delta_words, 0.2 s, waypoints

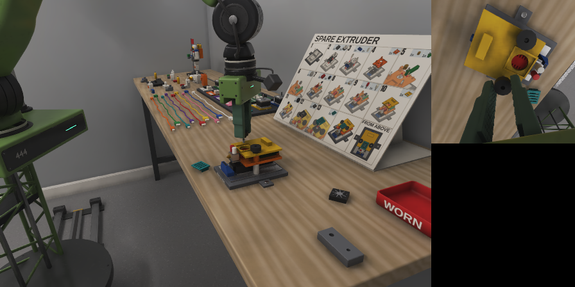R 46 238 608, 0 100 0, -49 0 -87, 22. Base. Camera 317, -3 38 92, 100 7 0

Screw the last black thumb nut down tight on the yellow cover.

R down 9 tipaway 0 close 5 B500500500
